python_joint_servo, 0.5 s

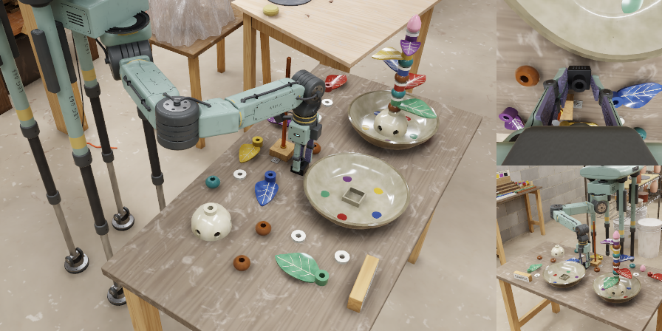R joints 36 94 -95 108 93 -84 68, 684 149 37, 0 0 -100, 7 -100 0, 39. Torso joints 596. Base. Camera 1155 -851 998, -40 63 -67, 84 55 0
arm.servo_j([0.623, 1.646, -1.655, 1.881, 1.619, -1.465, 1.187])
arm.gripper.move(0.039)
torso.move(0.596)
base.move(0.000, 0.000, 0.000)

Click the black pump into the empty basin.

arm.servo_j([0.652, 1.711, -1.576, 1.883, 1.703, -1.520, 1.199])
arm.gripper.move(0.028)
